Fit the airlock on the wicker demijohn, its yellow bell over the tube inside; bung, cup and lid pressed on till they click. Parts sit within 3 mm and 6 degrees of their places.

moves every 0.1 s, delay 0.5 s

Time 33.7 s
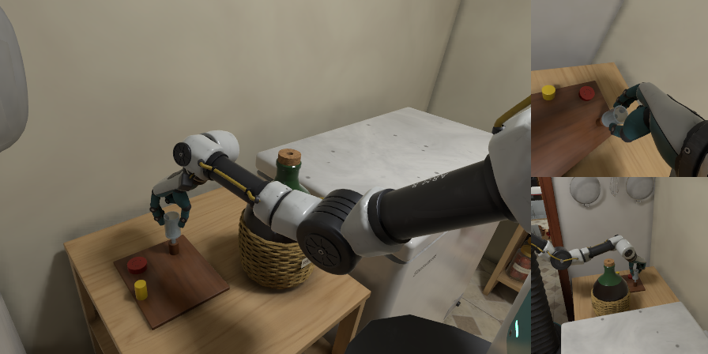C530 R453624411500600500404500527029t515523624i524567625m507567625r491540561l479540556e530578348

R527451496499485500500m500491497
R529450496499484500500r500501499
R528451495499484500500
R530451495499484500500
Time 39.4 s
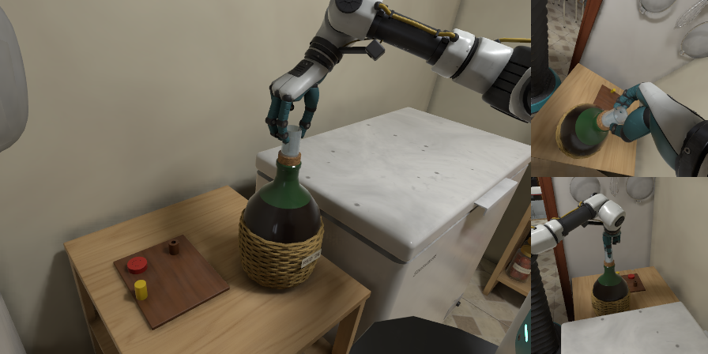C530 R515566406499600500417499444027t514524624i523566625m506566624r490543556l478542551e599529379

Rt501516496
Rt501515496i499492498
Rt501515497i499493498m500493498
hold
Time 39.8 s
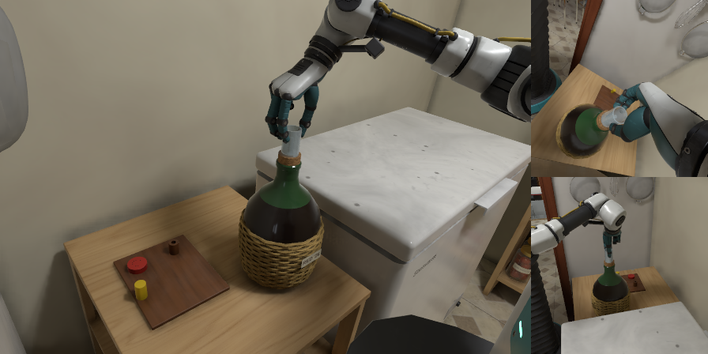C530 R515565406500600499417499444028t515524624i524567625m506566625r490543556l478542551e599528379

Rt501514497m500494498
Rt501507499i499497500m500497499
R500498498t500500499i501500500m500499500
Rt500498500i500502500m500502500
Rt500496500i500504500m500504500
R500496499t500491500i499511500m500512500r500499502l500499501
R500491499t501480500i500521500m500523500r500496504l501497503
R500484499t501472499i500529500m500530500r500499505l501498505
R500478498t501476498i500526498m500526499r500499503
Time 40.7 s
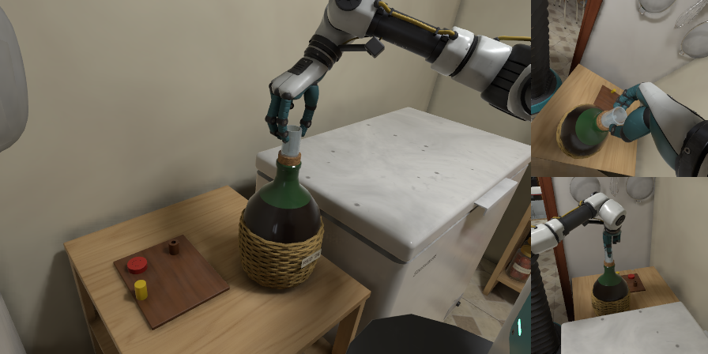C530 R515565406500600499417499444031t514521624i524568626m506567625r490543556l478542551e599528379

R500477498t500487498m500515499r500501504l500500502
R499479498l500500502
R499485499m500501500r500500503
Ri500502499l500500502
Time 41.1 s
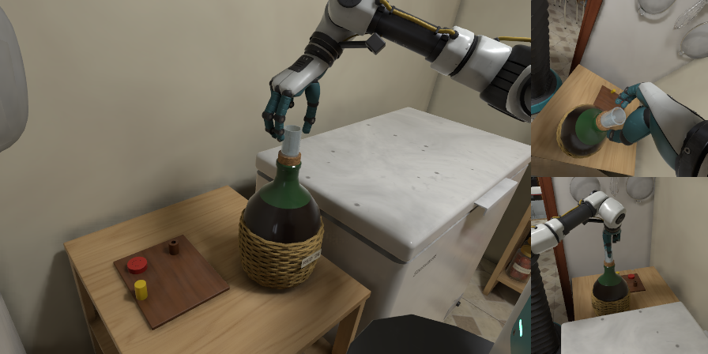C530 R515564406500600499417500444055t514511625i524580626m506581626r490541558l478540552e599528379

Rr500500502l500500502
Rr500500502
Rr500499501
hold
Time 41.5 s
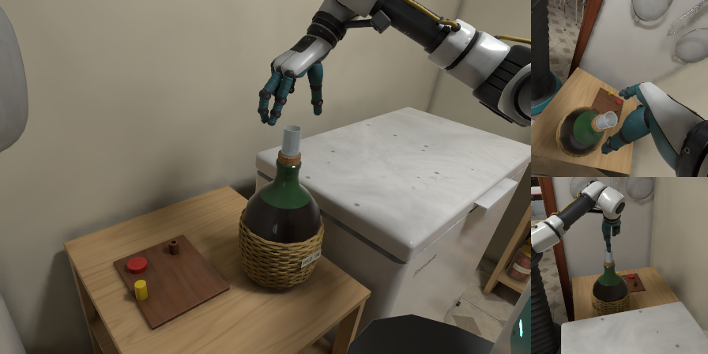C530 R515555405500600499417499444096t515488623i524604625m506606625r490541563l479539557e597529380

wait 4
Rm500499500
Ri498504498m499485500
Ri495504498m498453485
Ri493504498m499446465
Ri494504498m501461454
Rm501484466
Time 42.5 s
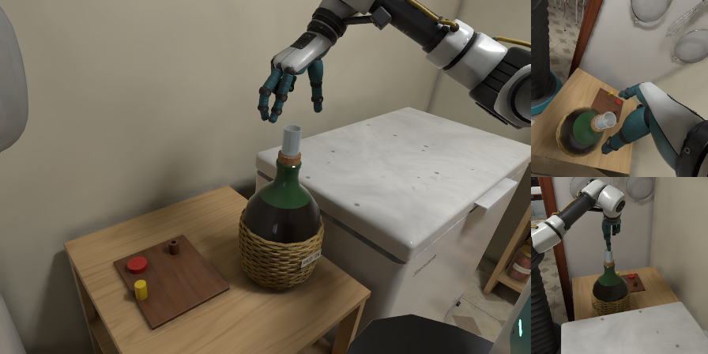C530 R515554406500600499417499444096t515487623i523602626m506606625r490540566l478539559e596530380

hold
Rm501499495
Ri500503499
R495498497500501500500t500512502i500488501
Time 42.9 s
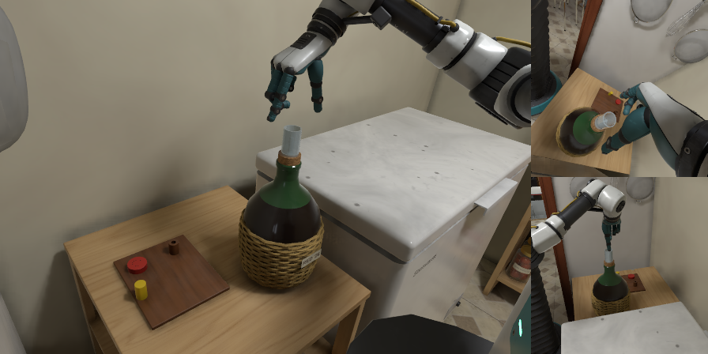C530 R515554406500600499417499444075t515488623i517602625m505552599r490540566l478539559e596530380

R486497494500504500500
R475497489500509500500t500514501i500488500
R464496485501513500500t500510499i500491499
R455496482501516500500t500509500i500490500
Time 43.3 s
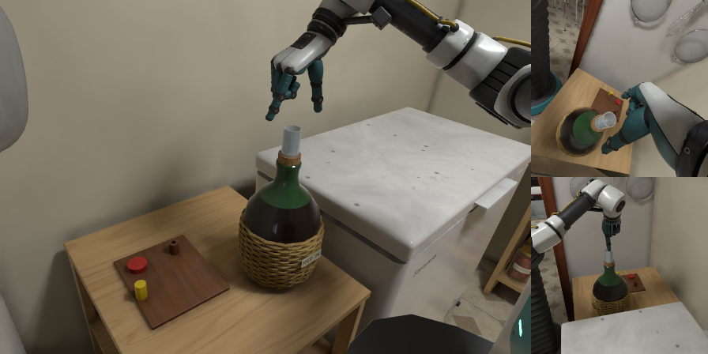C530 R515554406500600499417499444071t515488623i515603625m506544574r490540566l478539559e596530380

R448495480501518500500t500510500i500489500
R446498480501520500500t500511500i500495500
R446502479501520500500t500499500i500499500
R449511480501520500500t500502499i500494499m500500499r500500499
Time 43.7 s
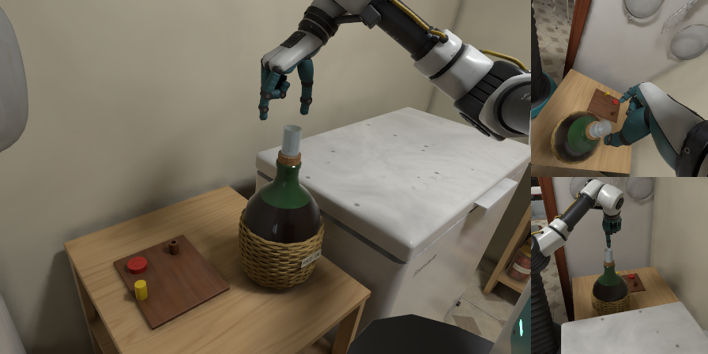C530 R509554403500600499413500451049t515502625i515588626m506544574r490540566l478539559e591536380

R452520481501519500500t500503500i500498500m499500500r500500501
R458530482501515500500t500504500r500500501
R463538484501509500500t500502500i500498500
R468545486501505499500t500501500i500501500
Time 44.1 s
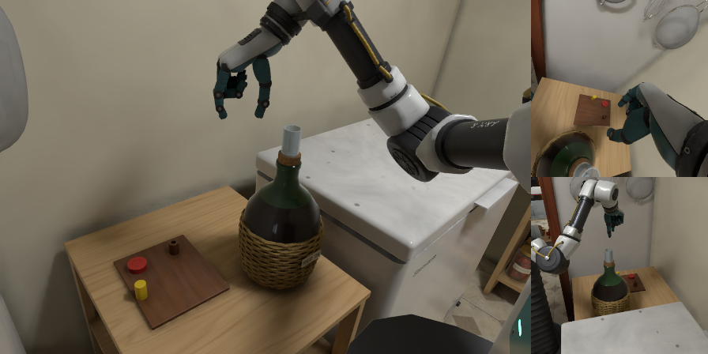C530 R488553395500600500403500476031t515515625i515578625m506544574r490540566l478539559e568555378

R472549488t500501500i500501500m501500500
R476551490501502500500
R479553492501502500500
R481554492501502500500
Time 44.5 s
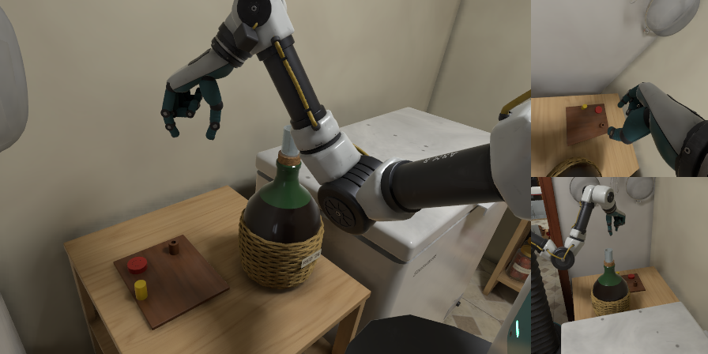C530 R469562387499600500400499500029t515516625i515576625m506544574r490540566l478539559e539571361

R482554492501502500500
R482554492501502500500
R482553492501502500500
R484553493501503500500
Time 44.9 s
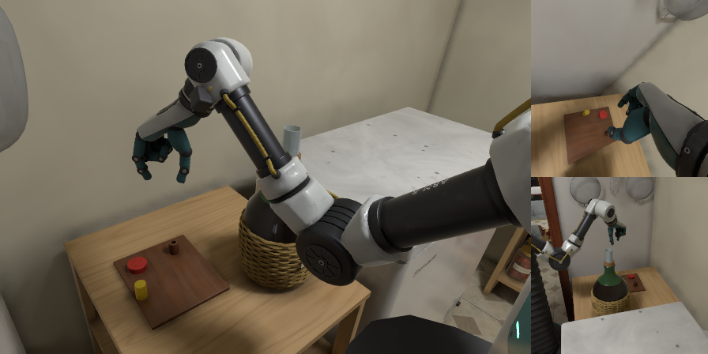C530 R457582382500600500400500504028t515517625i515576625m506544574r490540566l478539559e530580345

R486551494
R489546495501502501500
R493540496
R497532498
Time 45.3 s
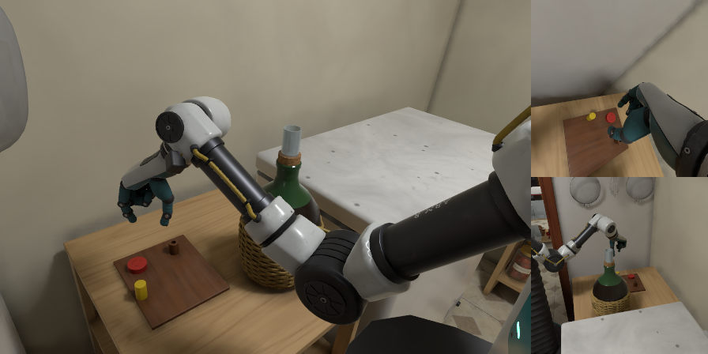C530 R450605379500600500400500507028t515517625i515576625m507544574r490540566l478539559e529586333

R499523499
R500515499500500500500
R501507499
R501502499
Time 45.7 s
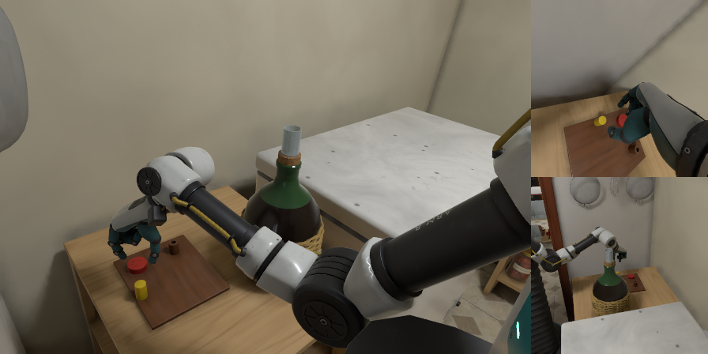C530 R444625377500600500401500510028t515517625i515576625m507544574r490540566l478539559e528588327

hold
hold
hold
R500498499
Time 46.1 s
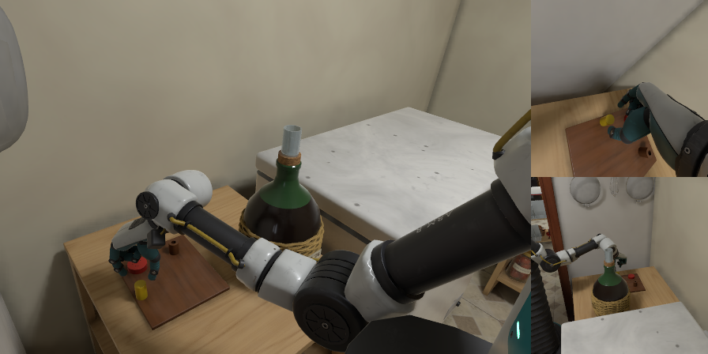C530 R443634377500600500401500510028t515517625i515576625m507544574r490540566l478539559e528589326

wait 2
R501503499t500505500i500495500
R501507499
R501511499t500505500i500495500
R501512499t500504500i500495500
R501510499t500504500i500495500
R501507499t500505500i500495500
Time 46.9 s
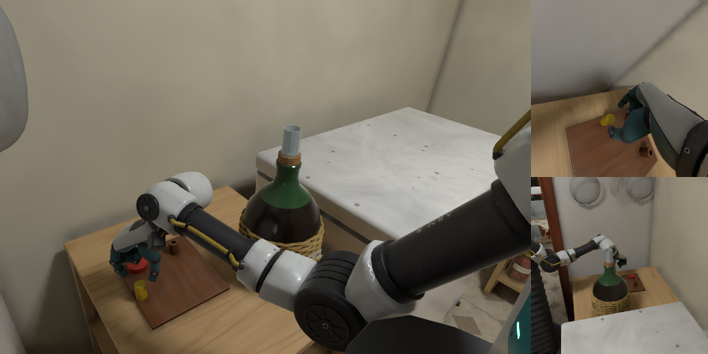C530 R443635377500600500401500510028t515517625i515576625m507544574r490540566l478539559e528589326

R500503499t500505500i500495500
R500500499t500505500i500495500
Rt499505500i500495500
Rt500501500i500499500
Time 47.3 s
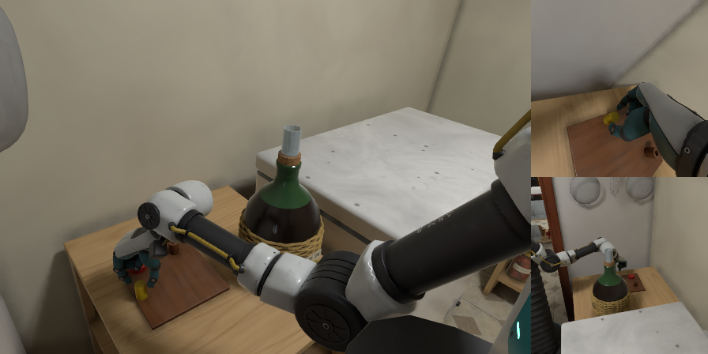C530 R443640377500600500401500510018t515524625i515569625m507544574r490540566l478539559e528589326

Rt500505498i500495498m500500499r500500499
Rt501509497i501490497m500500497r500500497l501500497
Rt501510497
R500497499t501510497i502490497m500500497r500500497
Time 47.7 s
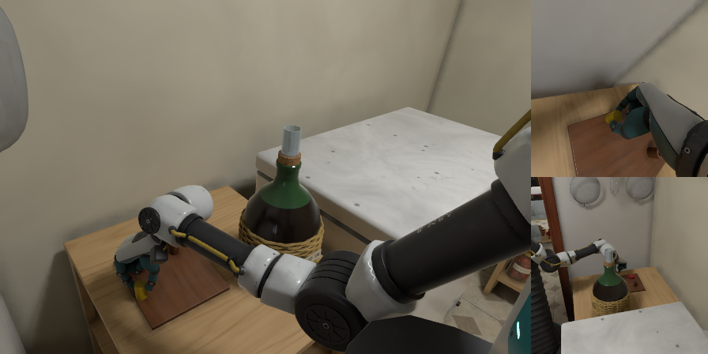C530 R443642377500600500401500510010t515529625i515564626m507544574r490540566l478539559e528589326

R500489499m500500497r500500497l501501498
R501479499m500500497r500500497l501501498
R505466500500498500500t501510498m500500497r500500497l500500498
R510457502500496500500m500500497r500500497l500500498
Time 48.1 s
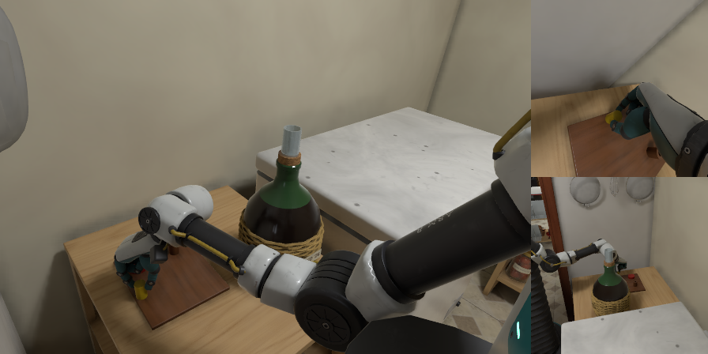C530 R443642377500600500401500510009t515530624i515562625m507544572r490540564l479539558e528589326

R516450505500494500500
R522448508500492500500m500500497r500501498l500501498
R525446509500490500500
R525447508500490500500
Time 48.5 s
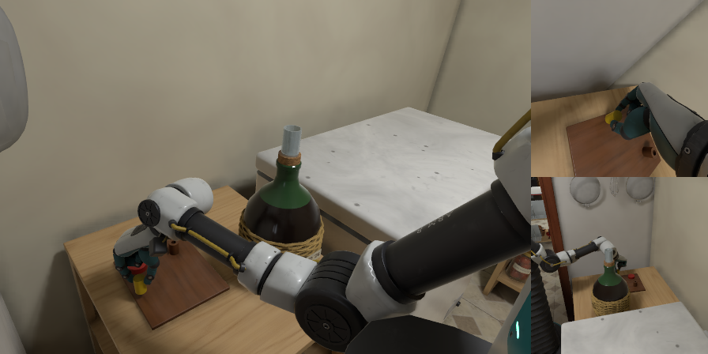C530 R444636377500600500401500510008t515530624i516562625m507544568r491540561l479540555e528589326

R525447508500490500500m500501498r499501499l500501499
R525446508499490499500
R526445508499490499500
R526447508499490500500t502510497r500501499
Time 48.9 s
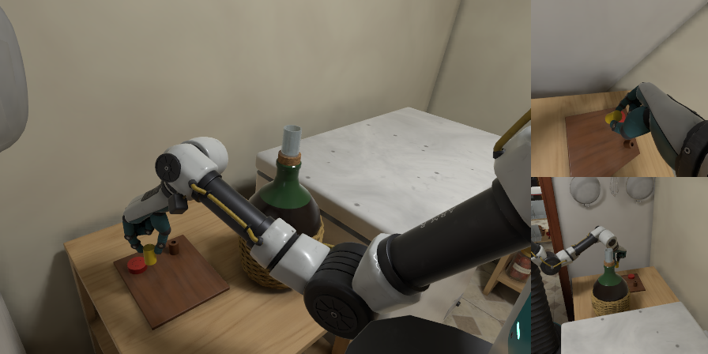C530 R451617380499600501400499501008t515530624i516562625m507544565r491540558l479540552e532589330

R527447509500490500500
R529448510500490499500
R531450511499490499500
R533452511499490500500
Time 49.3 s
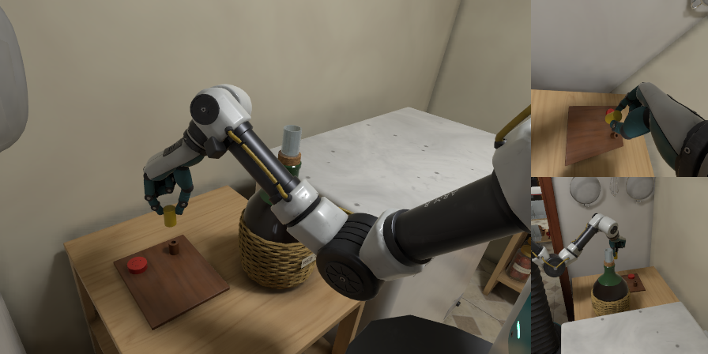C530 R461595384500600501401500487009t515530624i516562625m507545563r490541557l478542551e538585343

R536454512499490500500
R540457513499490500500
R544464515499490500500
R547471516500491500500
